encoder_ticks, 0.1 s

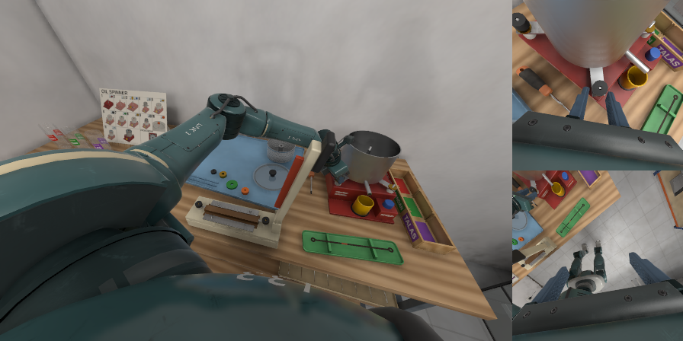R joints 157 35 -121 89 -39 105 -134, 369 -192 1387, 0 0 -100, 0 -100 0, 110. L joints 87 26 -110 70 -94 38 16, 645 106 962, 44 -29 -85, -56 -83 0, 31. Torso joints 489. Base. Head 39 43. Camera 93 53 1422, 57 46 -68, 63 -77 0
3834,2442,672,3066,1608,3240,527,110,3043,2341,791,2845,984,2475,2225,31,489,0,0,2048,2496,2535

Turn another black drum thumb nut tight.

3833,2444,671,3066,1607,3240,526,110,3043,2307,789,2814,993,2480,2227,31,489,0,0,2048,2497,2535
